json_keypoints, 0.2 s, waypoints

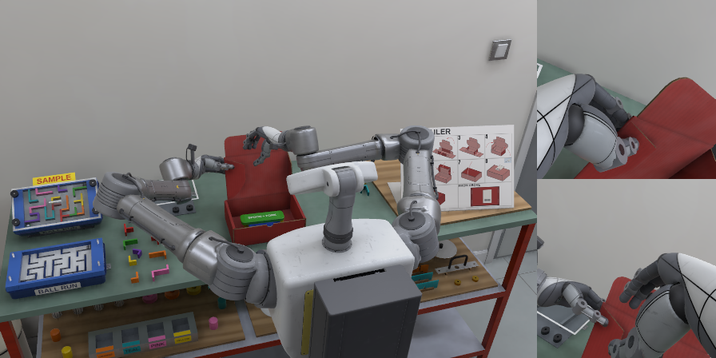R 661 40 291, 30 44 -85, 91 13 39, 50, tips 13 18 134, 25 83 135, 7 84 135, -11 85 131. L 749 95 195, -9 -95 -29, -96 1 28, 0, tips 18 -44 132, 24 -61 134, 7 -61 134, -11 -61 131. Base. Camera -843 435 1274, 79 -24 -57, -28 -96 1
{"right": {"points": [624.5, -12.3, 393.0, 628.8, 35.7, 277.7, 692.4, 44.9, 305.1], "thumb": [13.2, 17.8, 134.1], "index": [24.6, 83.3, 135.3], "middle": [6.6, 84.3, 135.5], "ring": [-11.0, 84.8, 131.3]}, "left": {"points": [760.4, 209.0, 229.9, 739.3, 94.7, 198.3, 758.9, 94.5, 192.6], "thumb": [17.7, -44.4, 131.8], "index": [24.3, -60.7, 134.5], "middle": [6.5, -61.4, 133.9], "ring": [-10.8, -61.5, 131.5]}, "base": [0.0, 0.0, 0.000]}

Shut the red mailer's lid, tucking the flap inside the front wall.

{"right": {"points": [730.8, 2.2, 441.7, 713.3, 61.4, 333.2, 778.1, 75.6, 352.5], "thumb": [13.3, 17.7, 134.1], "index": [24.7, 84.2, 135.5], "middle": [6.6, 83.3, 135.5], "ring": [-11.0, 83.8, 131.3]}, "left": {"points": [760.3, 208.4, 221.7, 738.7, 94.4, 189.6, 758.3, 94.2, 183.6], "thumb": [19.7, -67.2, 120.8], "index": [22.3, -46.7, 128.5], "middle": [5.9, -56.0, 132.2], "ring": [-10.9, -57.5, 130.1]}, "base": [0.1, 0.4, -0.001]}
